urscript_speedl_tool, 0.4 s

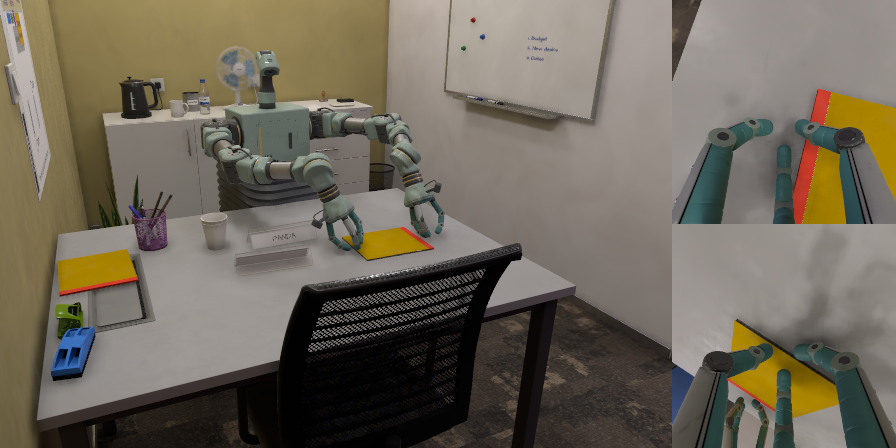R 51 604 1415, 44 90 -8, -28 22 93, 29, tips 0 -23 146, 19 11 146, -20 11 147. L 281 602 1503, 30 87 -39, -43 -25 -87, 29, tips 0 23 147, 20 -11 147, -19 -11 146. Base. Camera 625, 0 36 93, 100 0 0

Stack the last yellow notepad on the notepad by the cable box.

speedl(in_tool([-0.042, 0.002, 0.009, 0.00, 0.00, 0.00]), a=5) # right
rq_move(199) # right
set_thumb([0.000, 0.000, 0.000]) # right
set_index([0.003, 0.001, 0.000]) # right
set_middle([0.000, 0.000, 0.000]) # right
speedl(in_tool([-0.025, 0.032, -0.009, 0.00, 0.00, 0.00]), a=5) # left
rq_move(200) # left
set_thumb([0.000, 0.000, 0.000]) # left
set_index([0.000, 0.000, 0.000]) # left
set_middle([-0.001, -0.002, 0.000]) # left
set_base([0.000, 0.000, 0.000])
